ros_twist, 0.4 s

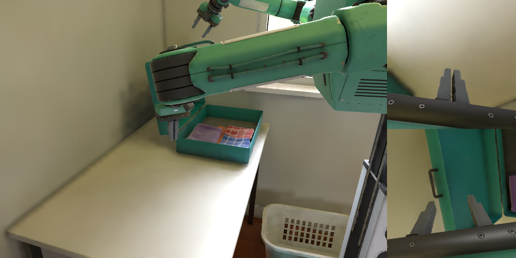R 568 -639 1318, 55 -33 -76, -78 12 -62, 55. L 569 -79 1013, 3 -4 -100, 81 59 0, 4. Base. Camera 338 829 1443, 16 -90 -40, -98 -17 1

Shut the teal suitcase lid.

right_twist: {linear: {x: 0.022, y: -0.002, z: 0.020}, angular: {x: -0.02, y: -0.04, z: 0.00}}
right_gripper: {position: 0.055}
left_twist: {linear: {x: -0.001, y: 0.000, z: 0.000}, angular: {x: 0.00, y: 0.00, z: 0.00}}
left_gripper: {position: 0.007}
cmd_vel: {linear: {x: 0.000, y: 0.000}, angular: {z: 0.000}}
